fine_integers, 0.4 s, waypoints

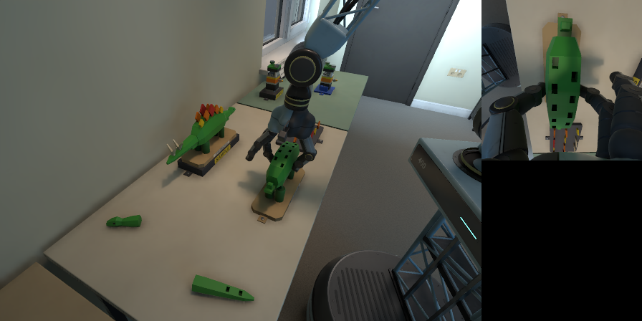R 521 -86 120, 4 -2 -100, 94 -35 4, 48, tips 0 -37 175, 30 96 176, 0 34 177, -30 97 176. Base. Camera 586 510 569, 8 -79 -61, -99 -12 2
52080,-8588,11953,25533,17705,301,4811,0,-3711,17460,3034,9589,17614,0,3430,17734,-3034,9717,17573,0,0,0

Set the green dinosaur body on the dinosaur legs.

51977,-8546,11629,25536,17730,330,3312,0,375,15759,3034,9622,17602,0,-2577,14373,-3034,9751,17561,-2,0,0
